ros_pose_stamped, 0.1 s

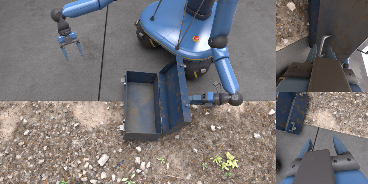R 703 -245 309, 20 53 -82, 93 -36 0, 72. L 408 373 208, 50 -75 -43, 31 -30 90, 35. Camera 1003 543 1267, -35 -34 -87, -70 71 1
right_pose: {position: {x: 0.7033, y: -0.2446, z: 0.3091}, orientation: {x: -0.788, y: -0.540, z: -0.244, w: 0.169}}
right_gripper: {position: 0.0720}
left_pose: {position: {x: 0.4078, y: 0.3731, z: 0.2081}, orientation: {x: 0.796, y: 0.281, z: 0.132, w: 0.519}}
left_gripper: {position: 0.0351}

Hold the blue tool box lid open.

right_pose: {position: {x: 0.7034, y: -0.2446, z: 0.3081}, orientation: {x: -0.788, y: -0.540, z: -0.244, w: 0.169}}
left_pose: {position: {x: 0.4078, y: 0.3732, z: 0.2077}, orientation: {x: 0.796, y: 0.281, z: 0.132, w: 0.519}}
